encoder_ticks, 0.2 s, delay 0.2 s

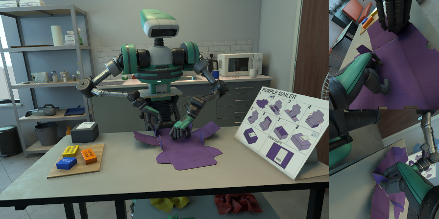R joints 1 62 -35 136 48 -48 -50, 310 -118 42, 43 -4 -90, -7 99 -8, 0, tips 18 44 122, 23 56 124, 4 55 124, -12 53 120, -28 56 109. L joints 37 31 -57 97 62 -58 -34, 413 1 -1, 1 0 -100, -17 98 0, 29, tips 16 -16 107, 16 -78 107, 7 -43 74, -10 -40 66, -21 -39 60. Torso joints 283. Base. Camera 1439 -339 456, -94 24 -25, 26 97 -5
2054,2751,1651,3599,2597,1507,1478,0,18,44,122,23,56,124,4,55,124,-12,53,120,-28,56,109,2470,2401,1395,3156,2758,1383,1660,29,16,-16,107,16,-78,107,7,-43,74,-10,-40,66,-21,-39,60,283,0,0,2048

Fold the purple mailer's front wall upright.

2214,2671,1631,3469,2852,1325,1437,0,19,72,107,19,36,115,5,50,122,-12,50,119,-28,56,109,2465,2397,1392,3140,2765,1391,1643,30,15,-15,108,16,-78,107,7,-43,74,-10,-40,66,-21,-39,59,283,0,0,2048
